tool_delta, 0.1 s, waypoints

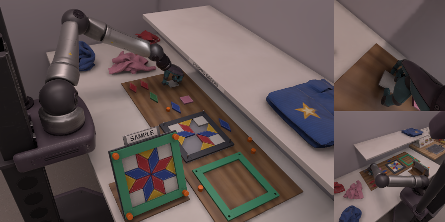R 83 837 1223, 0 100 0, 89 0 46, 27, tips 17 17 107, 17 75 108, 7 44 69, -10 40 61, -21 39 55. Base. Camera 851, 4 64 77, 100 -7 0

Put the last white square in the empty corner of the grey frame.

R496499482500501500485t500505499i501495499m500500498r500500498l500500499 B499500500
